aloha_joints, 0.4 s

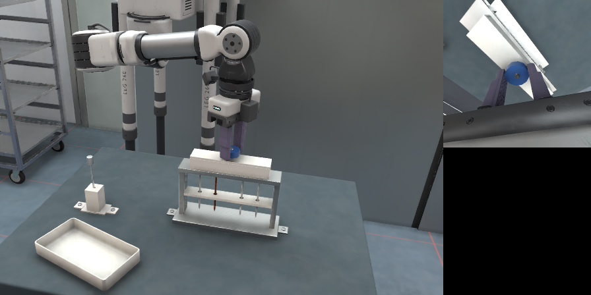R joints 0 101 -80 83 -81 101 -164, 660 383 183, 1 0 -100, -93 37 -1, 33. Torso joints 578. Base. Camera 1385 561 562, -86 -24 -45, -29 96 5
[0.001, 1.761, -1.397, 1.449, -1.407, 1.758, -2.856, 0.30, 0.578, 0.000, 0.000, 0.000]

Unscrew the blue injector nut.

[0.001, 1.772, -1.410, 1.448, -1.395, 1.749, -2.619, 0.39, 0.578, 0.000, 0.000, 0.000]
